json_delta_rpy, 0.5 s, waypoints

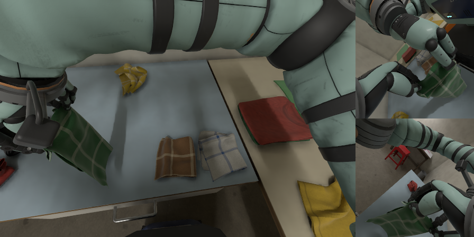R 341 187 354, 0 2 -100, -6 100 2, 0, tips 11 38 102, 20 45 104, 4 47 104. L 423 192 353, 0 -3 -100, -6 100 -3, 0, tips 14 -37 103, 17 -48 106, 5 -45 104. Base. Head -5 38. Camera 227 -6 566, 57 -7 -82, -8 -100 3

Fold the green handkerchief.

{"right": {"position": {"x": -1.6, "y": 24.2, "z": -4.6}, "thumb": {"thumb_x": 5.2, "thumb_y": 22.4, "thumb_z": -12.8}, "index": {"index_x": -2.8, "index_y": -16.1, "index_z": -8.8}, "middle": {"middle_x": 0.0, "middle_y": -9.3, "middle_z": -4.4}}, "left": {"position": {"x": -1.6, "y": 23.9, "z": -4.0}, "thumb": {"thumb_x": 2.9, "thumb_y": -26.8, "thumb_z": -15.3}, "index": {"index_x": -0.7, "index_y": 21.8, "index_z": -10.5}, "middle": {"middle_x": -0.3, "middle_y": 8.0, "middle_z": -4.3}}, "base": {"forward": -0.1, "left": -0.1, "turn_left": 0.0}}
